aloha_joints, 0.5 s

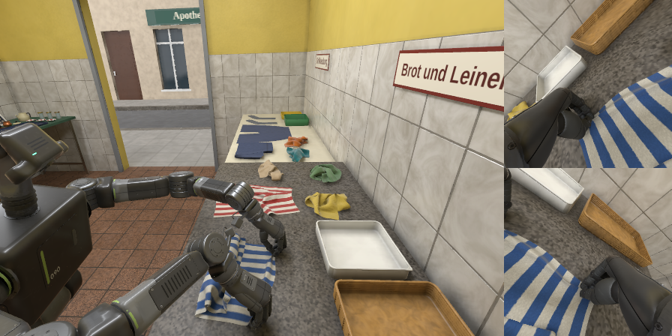R joints 111 28 -101 86 -116 75 -101, 643 -128 16, 0 0 -100, 97 -26 0, 0, tips 15 38 126, 22 51 126, 4 50 126, -13 48 122, -28 49 110. L joints 96 20 -75 65 62 -67 31, 705 80 14, 1 0 -100, -97 26 -1, 0, tips 14 -51 119, 20 -55 125, 5 -54 123, -13 -53 122, -28 -55 109. Torso joints 171. Base. Camera 635 -550 604, 2 91 -41, 100 -3 -3
[1.670, 0.341, -1.307, 1.128, 1.078, -1.174, 0.533, 0.00, 0.014, -0.051, 0.119, 0.020, -0.055, 0.125, 0.005, -0.054, 0.123, -0.013, -0.053, 0.122, -0.028, -0.055, 0.109, 1.944, 0.484, -1.757, 1.502, -2.030, 1.312, -1.771, 0.00, 0.015, 0.038, 0.126, 0.022, 0.051, 0.126, 0.004, 0.050, 0.126, -0.013, 0.048, 0.122, -0.028, 0.049, 0.110, 0.171, 0.000, 0.000, 0.000]

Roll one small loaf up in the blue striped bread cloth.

[1.669, 0.336, -1.309, 1.116, 1.079, -1.177, 0.528, 0.00, 0.019, -0.068, 0.109, 0.020, -0.037, 0.117, 0.005, -0.048, 0.121, -0.013, -0.051, 0.122, -0.028, -0.054, 0.109, 1.941, 0.485, -1.761, 1.504, -2.034, 1.311, -1.769, 0.00, 0.019, 0.077, 0.105, 0.018, 0.030, 0.116, 0.005, 0.038, 0.119, -0.013, 0.046, 0.122, -0.028, 0.049, 0.110, 0.170, 0.000, 0.000, 0.000]
